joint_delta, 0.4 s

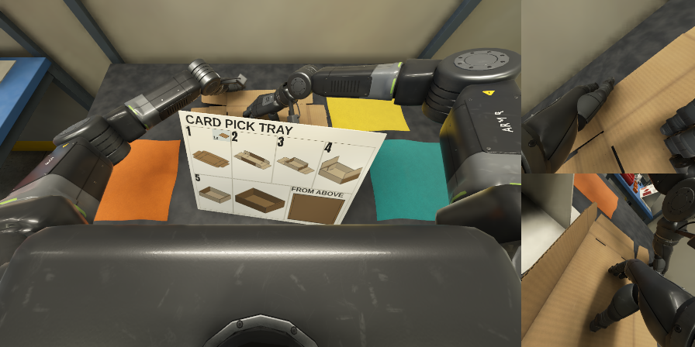R joints 83 25 -109 84 103 -32 -37, 482 -10 19, 8 -1 -100, 11 99 0, 96, tips 15 -12 123, 21 105 124, 4 107 124, -12 107 122, -28 104 102. L joints 58 26 -69 74 41 -56 47, 597 113 2, -5 -11 -99, -100 9 4, 0, tips 64 -95 80, 23 -81 105, 5 -84 111, -13 -79 106, -32 -68 91. Torso joints 326. Base. Head 0 66. Camera 61 0 573, 39 0 -92, 0 -100 0

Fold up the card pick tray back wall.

R481489497476498497488499t500500500i500500500m500499501r500499499l500500500 L502499501500498500500500t500499500i500501500m499500501r500500500l500500500 B500500500
